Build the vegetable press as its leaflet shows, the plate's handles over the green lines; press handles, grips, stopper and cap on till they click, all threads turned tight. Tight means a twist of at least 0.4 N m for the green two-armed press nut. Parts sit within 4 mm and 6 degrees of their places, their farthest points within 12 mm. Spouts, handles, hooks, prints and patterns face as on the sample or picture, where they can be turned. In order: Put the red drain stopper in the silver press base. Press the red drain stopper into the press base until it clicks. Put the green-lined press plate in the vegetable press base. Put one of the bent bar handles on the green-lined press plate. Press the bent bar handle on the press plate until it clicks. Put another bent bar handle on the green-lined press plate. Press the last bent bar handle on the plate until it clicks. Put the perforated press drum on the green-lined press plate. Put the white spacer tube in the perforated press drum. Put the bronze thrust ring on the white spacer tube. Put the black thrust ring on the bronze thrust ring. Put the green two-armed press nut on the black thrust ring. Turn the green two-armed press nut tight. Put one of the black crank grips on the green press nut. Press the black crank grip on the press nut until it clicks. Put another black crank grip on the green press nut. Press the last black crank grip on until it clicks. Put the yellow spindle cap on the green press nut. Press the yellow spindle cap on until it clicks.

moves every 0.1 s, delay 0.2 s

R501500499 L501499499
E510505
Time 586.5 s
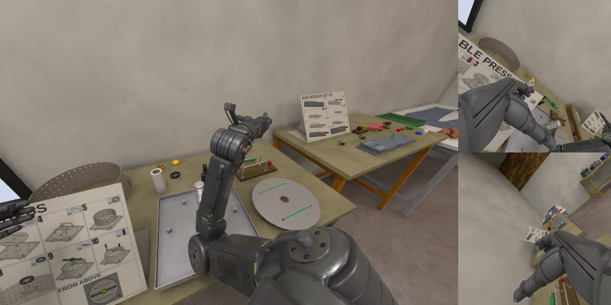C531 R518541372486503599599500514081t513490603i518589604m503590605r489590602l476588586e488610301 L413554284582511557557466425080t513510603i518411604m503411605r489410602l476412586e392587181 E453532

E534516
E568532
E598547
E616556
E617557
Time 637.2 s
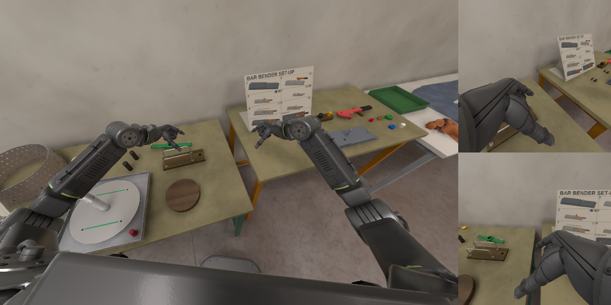C551 R533612356436577495499505600056t513493604i513586605m506537562r491534555l482533550e593601269 L457612355565576497501495400054t512507604i513415605m505463562r492467556l482468550e391592268 E508552

hold
hold
hold
hold
hold
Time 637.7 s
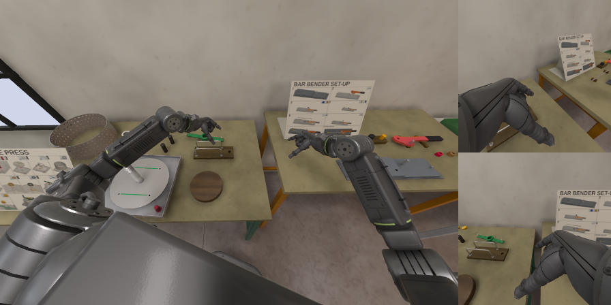C551 R560612345437577510521505598056t513493604i513586605m506537562r491534555l482533550e600601248 L486612361562576483479495402054t512507604i513415605m505463562r492467556l482468550e402592291 E521552

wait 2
Lt500501500i501499500m500500506
Lt500502500i504497500m499496522
Lt500503499i506496499m499476538
Lt501503499i505496499m501456535
Lm503456521
Li502498499m500468505
Li501499500m500484500
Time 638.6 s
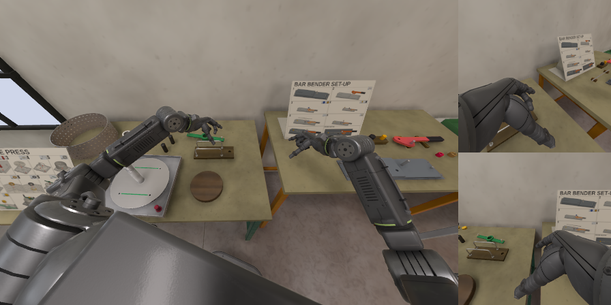C551 R560612345437577510521505598056t513493604i513586605m506537562r491534555l482533550e600601248 L486612361562576483479495402068t512509603i518413605m505443600r492467556l482468550e403592291 E521552

hold
hold
hold
R502499498 L500501500500500501500t500498501i500502501m500501500
R512496494501502501500 L497508505499499504500t499489501i500508501m500506500
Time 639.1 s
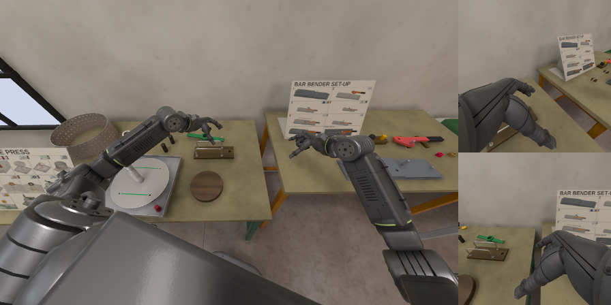C551 R560612345437577510521505598056t513493604i513586605m506537562r491534555l482533550e600601248 L486612361562576483479495402080t513510603i520411604m506410605r492467556l482468550e403592291 E521552

R525493490502504502500 L493517511498499509500t500484501i500514501m500512500
R541489484502507503500 L489528518496498514500i500511500m500512500
R552485480503509504500 L486535523496497518500t500489500m500512500
R559484478503510504500 L485539526495497520500t500488500i500506499m500512500
R561482477504510505500 L484541528495496522500t500486500i500511500m500512500
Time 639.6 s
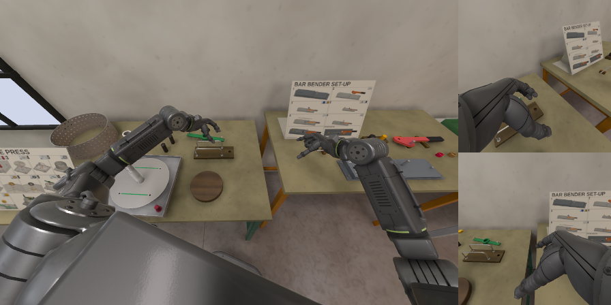C551 R569610343435575514526504597056t513493604i513586605m506537562r491534555l482533550e603601244 L483619366554582481481490402059t513495604i520425606m505422605r492467556l482468550e405592294 E521552

R562483477504510505500 L484542528495497522500t500487500i500512500m500512500
R562482476503510505500 L483542529495496522500i500512500m500512500
R562482477503510504500 L483542528495497522500t500497500i500506500m500505500
R562482477503511504500 L484541527495497522500t500498500i500506500m500505500
R561483477504511504500 L486538524496497522500t500497499i500502499m500503499
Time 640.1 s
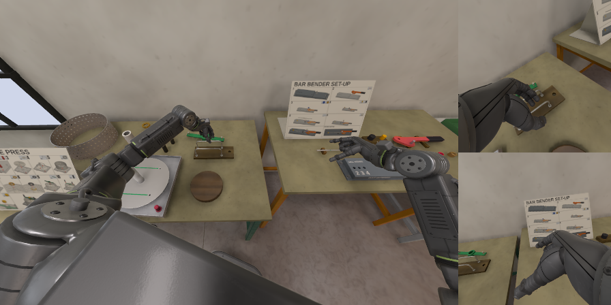C551 R594603334433569527539501592056t513493604i513586605m506537562r491534555l482533550e611597230 L476637377529592476490478403026t513479605i520439606m505441606r492467556l482468550e415594302 E521552

R559483477504510505500 L488536521496496521500t501486496i499507498m500508497r500500498l500500498
R552485479503509504500 L489534518497497517500t500497499i500502499m500502499r500499500l500500499
R543488483502507503500 L490533515498498511500t501491498i500506499m500504499r500499498l500499498
R527491489502505502500 L493533510500499506500t499505501i501497501m500498501r500500501l500500501
R513495494 L495531505501500503500t499506502i500498501m500498501
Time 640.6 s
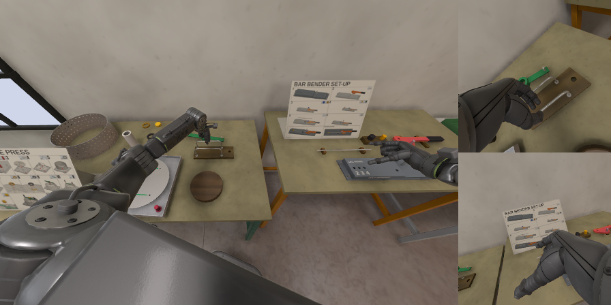C551 R618596326434564540552500585056t513493604i513586605m506537562r491534555l482533550e616592220 L469652387505595469502469405011t513471603i519446604m505447604r492466555l482468549e430594311 E521552

L497522502501500502500t499508502i500497501
R500499498
hold
hold
hold
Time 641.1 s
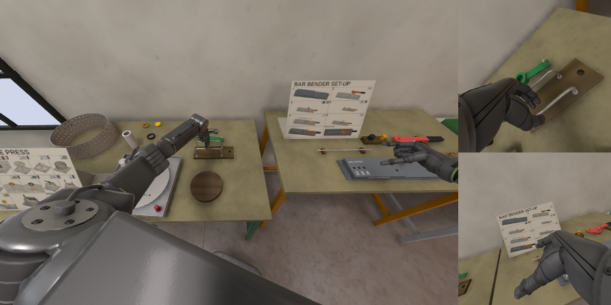C551 R624594325434562543555500584056t513493604i513586605m506537562r491534555l482533550e617591217 L468662389501595469504469405019t512477604i520444605m505445605r492466556l482468550e438594313 E521552

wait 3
R498499500
L499499499
hold
hold
L500505499
L501511499t500497500i500502500m500502500
L501515498500501500500t500494500i500504500m500504500
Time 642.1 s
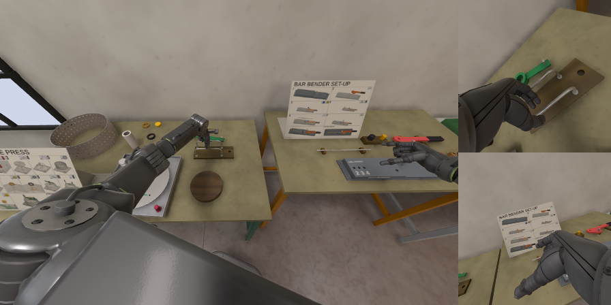C551 R623594325435562543555500584056t513493604i513586605m506537562r491534555l482533550e617591218 L467662389501595469504469405020t512477604i520444605m505445605r492466556l482468550e438594313 E521552

L500515499i500504500
L500510498t500495500i500505500m500504500
L499505499t500495500i500505500m500504500
Lt500496500i500505500m500504500
Lt500495500i500505500m500504500
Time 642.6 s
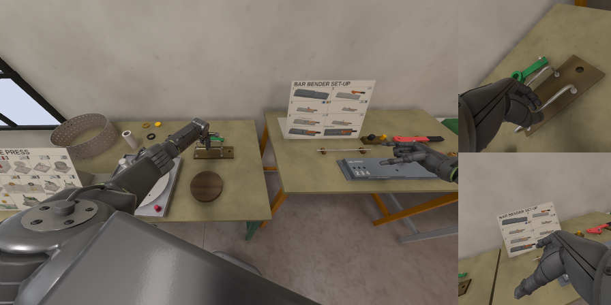C551 R623594325434562543555500584056t513493604i513586605m506537562r491534555l482533550e617591218 L468668389500595469503469405008t512471605i520449605m505450605r492466556l482468550e442595313 E521552

Lt500495500i500505500m500504500
Lt500500499i500503500m500503500
Lt501494498i499502499m500501499r500500499
Lt501490496i499503498m499502498r500500498l501500498
L500496499r500500497
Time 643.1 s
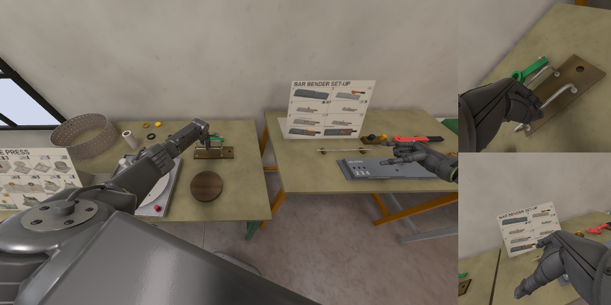C551 R623594325434562543555500584056t513493604i513586605m506537562r491534555l482533550e617591218 L468668389500595469503469405002t512469605i520454606m506454606r492466556l482468550e442595313 E521552

L500491498i499504498m500504498
L499485498t501493498r500500498l501500498
L499480498r500500498
L499471499r500500498l500500498
L499460499
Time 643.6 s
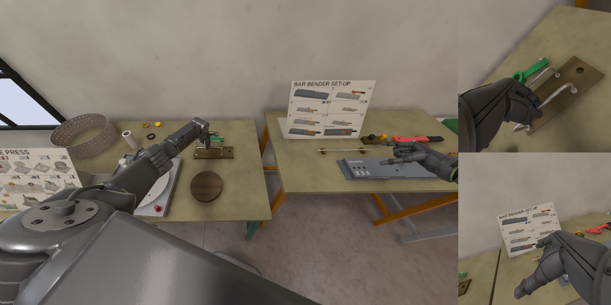C551 R623594325434562543555500584056t513493604i513586605m506537562r491534555l482533550e617591218 L468665389500595470503470405000t513467604i520454605m506453605r492467552l483468547e441595313 E521552

L495451497r500500498l500499498
L489446493e469484501
L477453485e457481497
L462469476499502499500e447483488
L450485469r500499499l500499499e443486479
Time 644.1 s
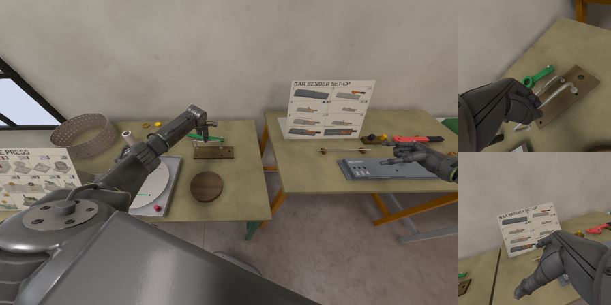C551 R623595325434562543555500584056t513493604i513586605m506537562r491534555l482533550e617591217 L466648388500595470503470405000t513467604i520454605m506453605r492467550l482467545e432592312 E521552

L444495465499503500500
L442498465
L442499465499503500500
L441499465t500492498i500504499r499499499
L441500465499503500500
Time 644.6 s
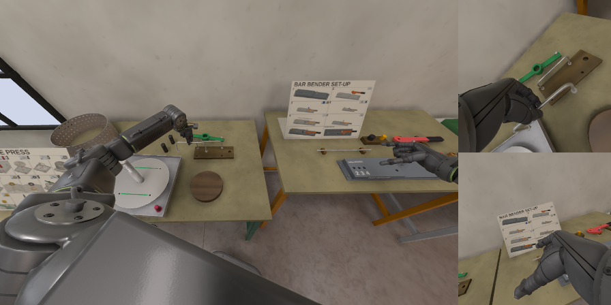C551 R623594325434562543555500584056t513493604i513586605m506537562r491534555l482533550e618591218 L446643376500595470500470405000t513467604i520454605m506453605r492466549l482466544e409586303 E521552

L440501468
R499500498 L438503474500502500500
L436505482
L435508490
L434510495
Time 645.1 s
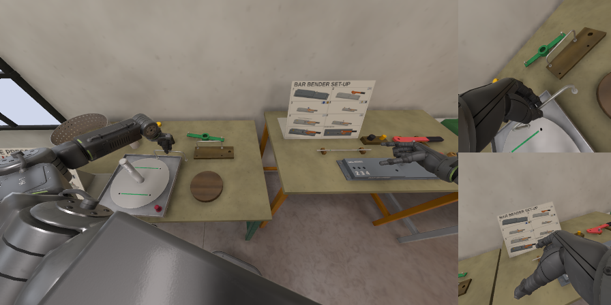C551 R623595325434562543555500584056t513493604i513586605m506537562r491534555l482533550e618591218 L422644363499595470497470405000t512467605i520454605m506453605r491465548l482466544e391574290 E521552

L434511498
L437511499
L442512499
L454514498
L470519498
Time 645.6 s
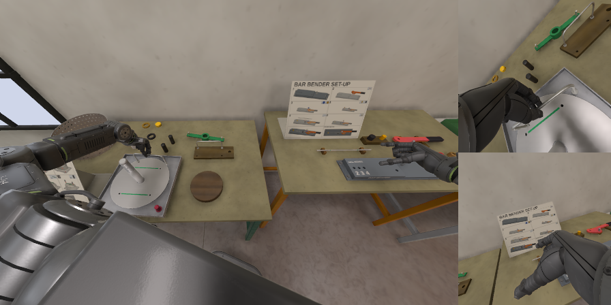C551 R623595325435562543555500584056t513493604i513586605m506537562r491534555l482533550e618591218 L398648361499595469496469405000t512467605i520454605m506453605r491465548l482466544e386567286 E521552

L484518498
L494512499t502492497
L498505499
hold
hold
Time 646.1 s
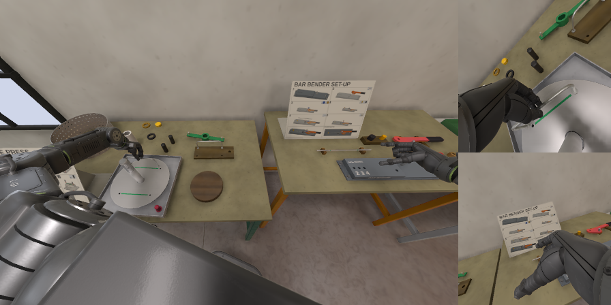C551 R623595325435562543555500584056t513493604i513586605m506537562r491534555l482533550e618591218 L385655361499595469497469405000t513466605i520454605m506453605r491465548l482466544e388572286 E521552

hold
hold
hold
hold
hold
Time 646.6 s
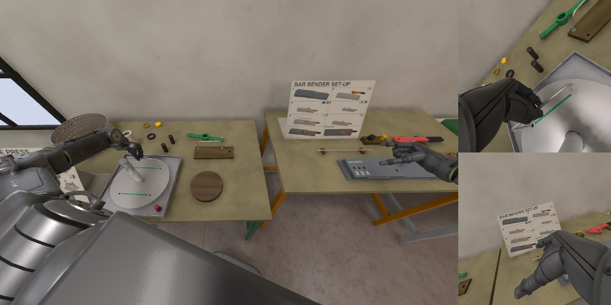C551 R623595325435562543555500584056t513493604i513586605m506537562r491534555l482533550e618591218 L385656361499595470497470405000t513466604i521454605m506453605r491465548l482466544e388572286 E521552

L501498499
hold
L501498499
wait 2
L500502498501499499500
L499506497502498498500
L499508497
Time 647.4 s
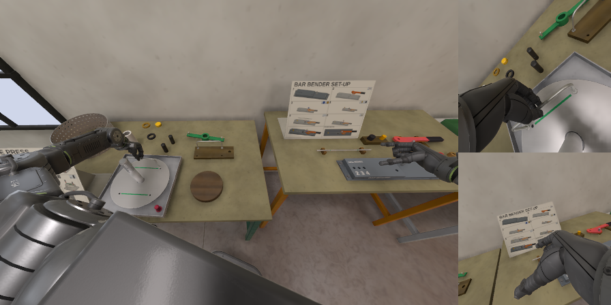C551 R623595325435562543555500584056t513493604i513586605m506537562r491534555l482533550e618591218 L385655361499595470497470405000t513466604i521454605m506453605r491465548l482466544e388572286 E521552

L499509497
L500509498
L500509498t500495498i499503499m499503499
L501506499t500498500i500501500m500501500
Lt500501500i500499500m500499500
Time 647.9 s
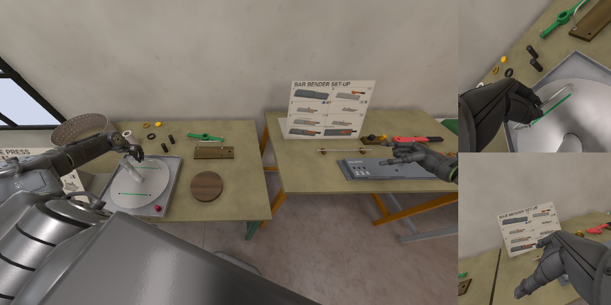C551 R623595325435562543555500584056t513493604i513586605m506537562r491534555l482533550e618591218 L385659361501596471498471404000t513466604i521454605m506453605r491465548l482466544e389574286 E521552

Lt500501500i500499500m500499500
L500499499t500501500i500498500m500498500
Lt500502500i500497500m500497500
Lt500506500i500494500m500494500r500500501l500500501
Lt500507500i500494500r500500503
Lr500501503l500501504
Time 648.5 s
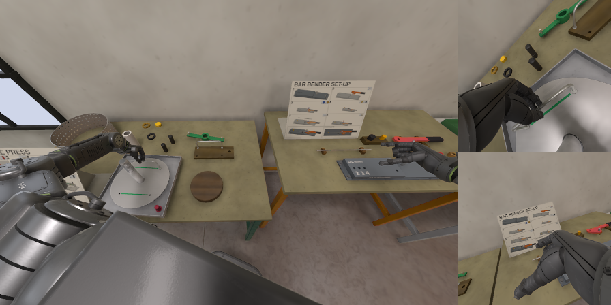C551 R623595325435562543555500584056t513493604i513586605m506537562r491534555l482533550e618591218 L385661361501596471498471404005t513469605i521451606m506451605r491465548l482466544e390576286 E521552

Lr500502503
Li499500500r500502503
hold
Lr500500502l500500501
Ll500500501
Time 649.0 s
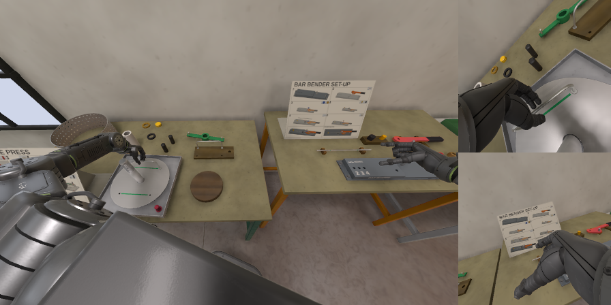C551 R623595325435562543555500584056t513493604i513586605m506537562r491534555l482533550e618591218 L385661361501596471498471404017t513476605i520446606m506446605r492467552l482467548e390576286 E521552

L500499500l500500501
Lr500500501
Ll501500501
Lr500499501
hold
Ll500501501
hold
L500497499
L501492498
L501488498t500493500i500506500m500505500
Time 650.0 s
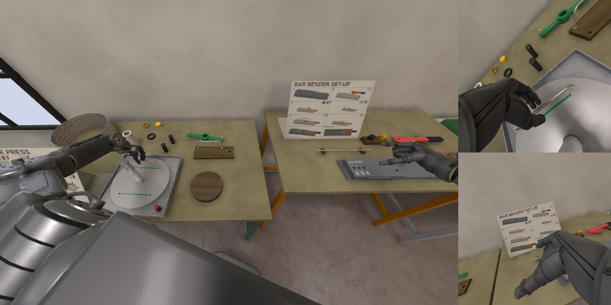C551 R623595325435562543555500584056t513493604i513586605m506537562r491534555l482533550e618591218 L385661361501596471498471404017t513476605i520446606m506446605r492466555l482467550e390576286 E521552

L502486498500501501500
L502489499499502501500t500493500i500506500m500505500
Lt500493500i500506500m500505500
L501499499t500494500i500506500m500505500
L500502499t500495499i500506499m500505500
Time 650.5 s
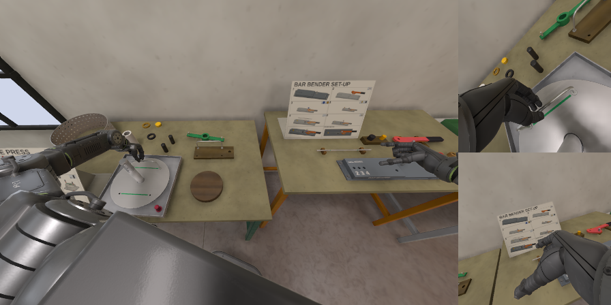C551 R623595325435562543555500584056t513493604i513586605m506537562r491534555l482533550e618591218 L385657361500596471497471404007t513470605i520451606m506450605r492466555l482468551e388573286 E521552

L500504498t500496499i500503499m499501500
L500505498t501492497i499505498m499503498l500500499
L500507498t501491497m499503498r500500497l501500498
L500509498t501494498i499503499m500501500
R500499499 L500511498l501500498
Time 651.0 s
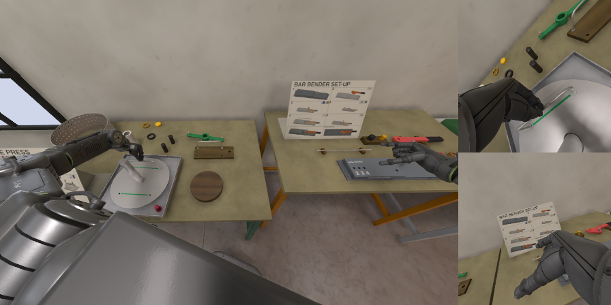C551 R623595325435562543555500584056t513493604i513586605m506537562r491534555l482533550e618591218 L386657361499595470496470405000t512464605i520457605m505456605r492466555l482468550e389574286 E521552

L500512497t501492498i499504499m500501501r500499498l500500498
L499512497t501490497m500501501
Lt501489496i499504498l500499499
L499511496499500500500r500500499l500499499
Li499504498m500501500
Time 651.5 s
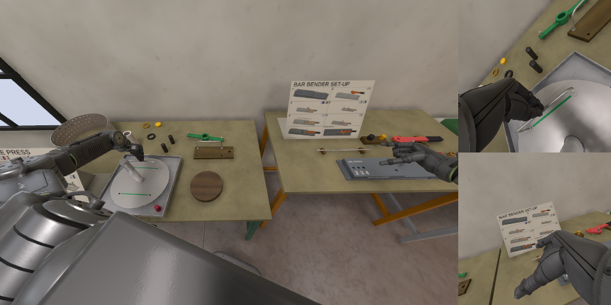C551 R623595325434562543555500584056t513493604i513586605m506537562r491534555l482533550e617591219 L385659362499596471497471404000t512464605i520459605m505459603r492465552l482467547e389576287 E521552

Lt502485494i498506498m500502500r500500498l500499499
Lt502484494m500503500r500499498l500499498
L499509496t502483493i498507497
L499502497
L500492498t502485494i498505498m500502500r500500499l500500499
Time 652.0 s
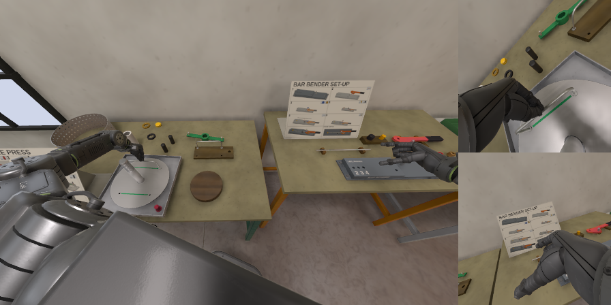C551 R623595325434562543555500584056t513493604i513586605m506537562r491534555l482533550e617591219 L385659363499596471497471404000t512464605i520460605m505459602r492465550l482466545e389576288 E521552

L502479499t501492497i498501499m500498501r500500501l500500501
L507468502501500500500t500505499i500493500m500492501r500502503l500500502
L524471509507499500500t500514500i501487501m500488501r500501506l500501503
L542482517513499500500t500514500i501488500m500489501r500501505
L556494523517499499500t500511501i500491500l500500502
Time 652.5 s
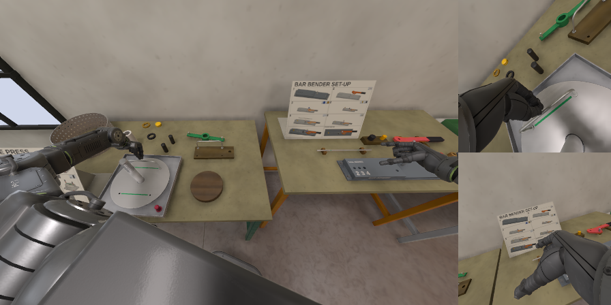C551 R624594325435562543555500584056t513493604i513586605m506537562r491534555l482533550e618591218 L387654362499596470497470405000t512463604i520457605m505456604r492465550l482466545e388571286 E521552

L561501527518499499500r500500502l500500501
L563504528519499498500i499499500l501501503
L563505528519499499500
L563504528520499499500
L564504527520499499500
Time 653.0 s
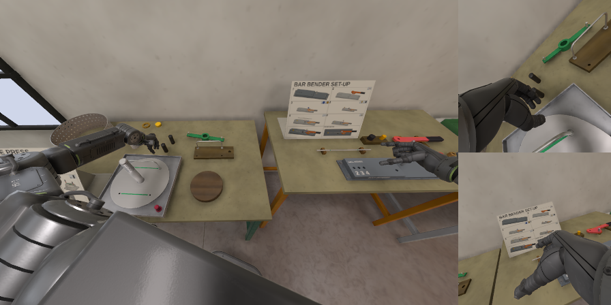C551 R623595325435562543555500584056t513493604i513586605m506537562r491534555l482533550e618591218 L407651372499600491498491400019t512477605i520444605m505445605r492466555l482467549e389574287 E521552

L564504528520499499500
L563505528519498499500
L563506528519498500500
L562506528519498500500
L562506528520498500500
